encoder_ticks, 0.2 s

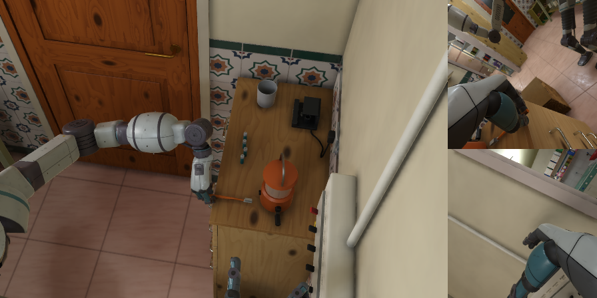R joints 85 18 -1 112 37 -69 96, 778 -184 647, 49 86 17, 86 -51 9, 119, tips 21 -14 152, 30 130 154, 6 130 155. L joints 62 54 -27 91 98 -86 -90, 709 370 15, 31 -8 -95, 25 97 0, 4, tips 22 -45 153, 29 -69 155, 6 -70 154. Torso joints 474. Camera 638 -524 1618, 8 56 -83, 99 -11 1
3011,2248,2042,3323,2473,1262,3135,119,21,-14,152,30,130,154,6,130,155,2750,2664,1744,3085,3163,1065,1023,4,22,-45,153,29,-69,155,6,-70,154,474

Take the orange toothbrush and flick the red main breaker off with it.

3011,2248,2042,3323,2473,1262,3135,119,21,-14,152,30,130,154,6,130,155,2754,2664,1745,3086,3164,1063,1026,0,25,-70,144,29,-52,148,6,-62,150,474
